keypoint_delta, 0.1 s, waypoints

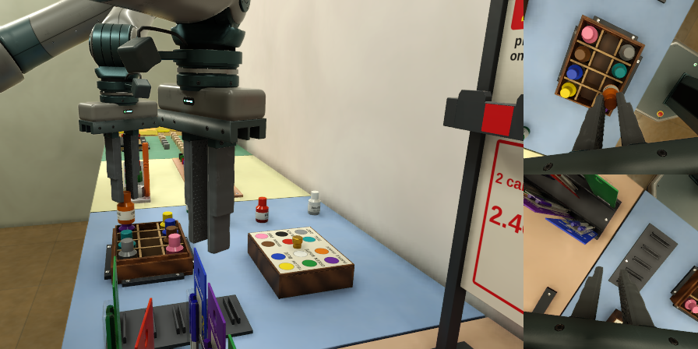R -55 185 431, 0 100 0, -69 0 72, 26. L -245 229 715, 0 100 0, -63 0 -78, 19. Base. Camera 353, 1 25 97, 100 -3 0

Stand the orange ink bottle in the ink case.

R499500500502499499502500499 L500519499511500515488500487 B500500500
